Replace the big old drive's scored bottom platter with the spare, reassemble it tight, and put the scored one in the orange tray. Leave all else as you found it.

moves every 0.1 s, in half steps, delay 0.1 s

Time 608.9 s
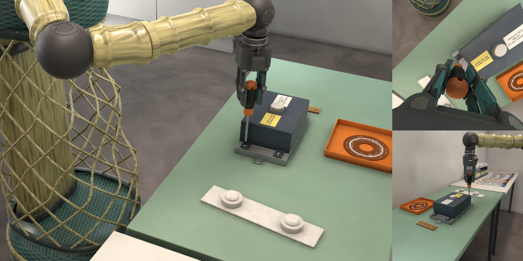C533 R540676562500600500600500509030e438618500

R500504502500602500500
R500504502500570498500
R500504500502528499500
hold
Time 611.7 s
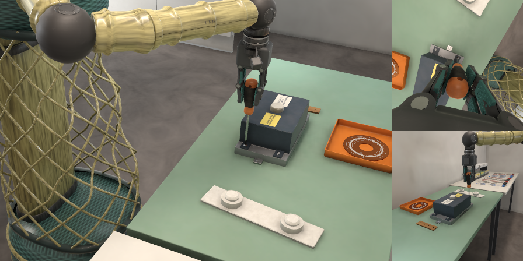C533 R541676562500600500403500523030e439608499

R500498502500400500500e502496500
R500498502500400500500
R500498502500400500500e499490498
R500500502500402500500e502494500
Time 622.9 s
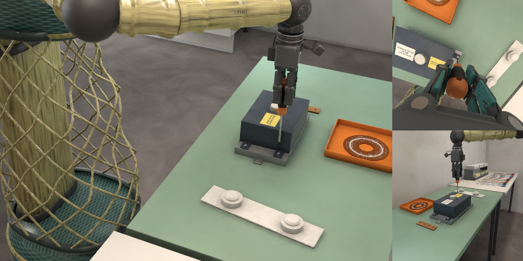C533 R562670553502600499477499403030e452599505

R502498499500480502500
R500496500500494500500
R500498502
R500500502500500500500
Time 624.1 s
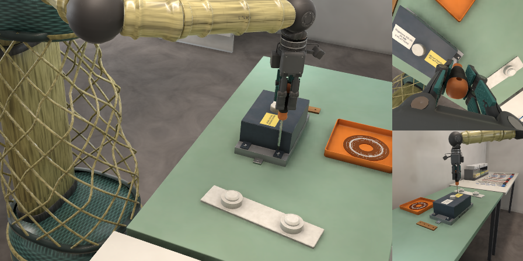C533 R562674553499600500497500400030e453600506

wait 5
R500500500
R500504500
R500508500
R500508500500500498500
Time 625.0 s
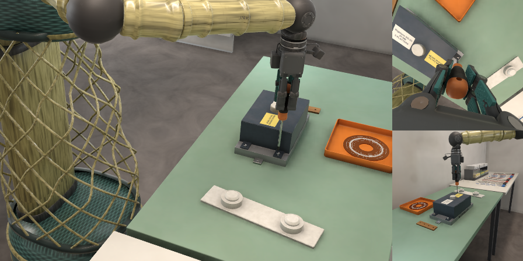C533 R562674553499600500497500400030e453601506

R500508500
R500508502e500512502
R500498502
hold
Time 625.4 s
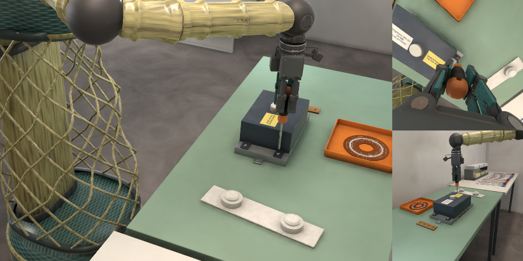C533 R562676553500600499497499400030e453602506

hold
hold
hold
hold
R501500504502492500500
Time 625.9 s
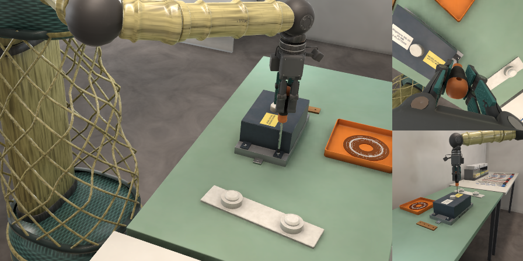C533 R562676553500600500497500400030e453602506

R501504504502488500500
R501504504502510500500
R501504504504540501500e498506500
R501504504504568501500e496510499
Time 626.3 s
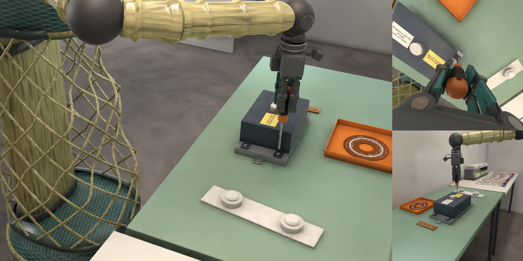C533 R563676553500600499497499400030e453601506

R500502502504590501500e496512499
R500502502504600499500e498512500
R501502502502602499500e498510500
R501502502502600500500e498508500
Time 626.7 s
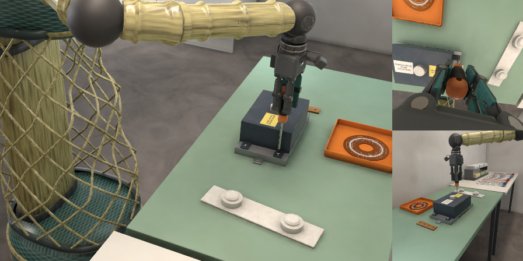C533 R563676553500600500440500420030e453603506

R501502502502600500500e498508500
R500502502502600499500e493508496
R500502502502600499500e496510499
R500502500502600499500e498510500
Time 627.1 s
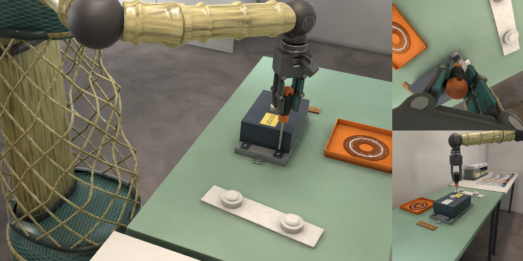C533 R563676553500600500401500484030e453604507

R500502500500600500500e498508500
R500502500500602500500e498508500
R498502500500602500500e498508500
R498502500502600500500e498508500
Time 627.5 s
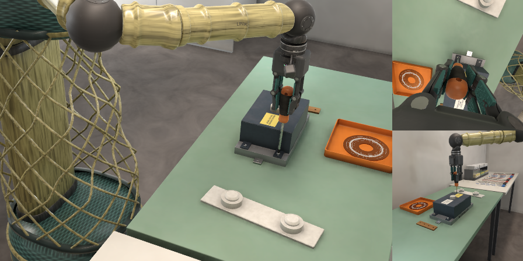C533 R563676553501600500418500557030e452606506

R498502500502600500500e498508500
R498502501501600502500e501510502
R498502501501600502500
R498502501501600502500e501510502
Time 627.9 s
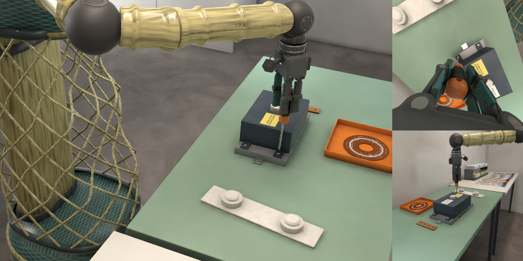C533 R563676552501600500479501598030e452607506

R498502501504600501500
R498502501502600500500e500514502
R500502502502600500500
R499502504502600500500e501512502
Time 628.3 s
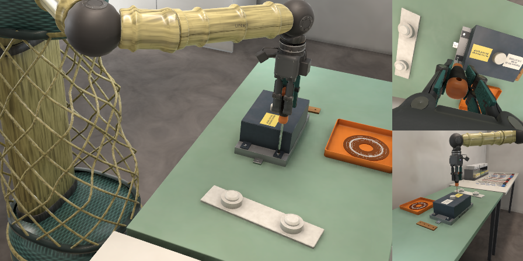C533 R562676553500600499552500585030e452609506

R499502504502600500500e500516502
R500502502502600500500e500514502
R500502502502600500500e500512502
R500502502502600500500e500512502
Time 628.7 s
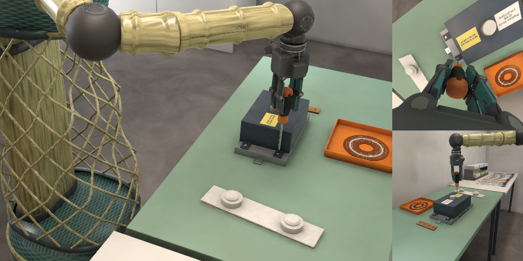C533 R562676553500600500597500526030e452611507

R500502502500600500500e500512502
R500502502500600502500e500510502
R500502502501592502500e500510502
R500502502501558502500
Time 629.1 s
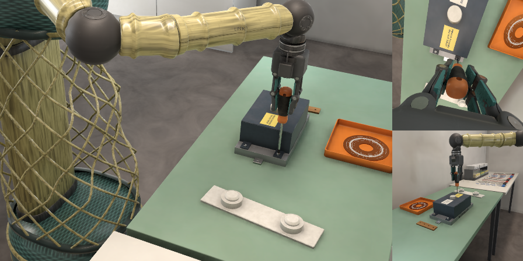C533 R562676553500600500588500452030e451613507

hold
hold
hold
R500496502
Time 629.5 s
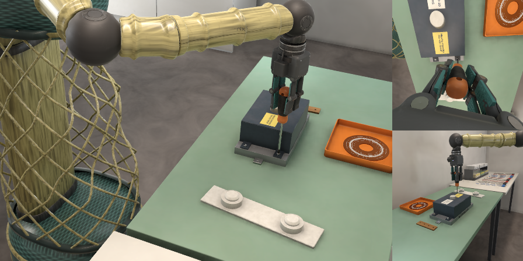C533 R562676553500600500573499431030e451614507

R500492500501494502500
R500494500502462500500e502498500
R500498502500426500500e500498500
R500500502498406500500
